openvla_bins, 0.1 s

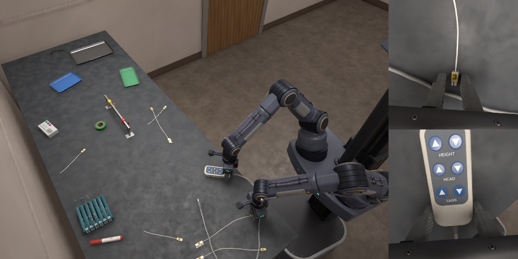R 162 217 1416, 0 65 76, 15 -75 64, 54. L 266 382 1278, 0 65 76, -22 -74 63, 21. Base. Camera 1239, 0 -65 -76

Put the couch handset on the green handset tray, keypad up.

129 128 128 128 128 128 103 133 135 117 128 126 127 50 128 128 128
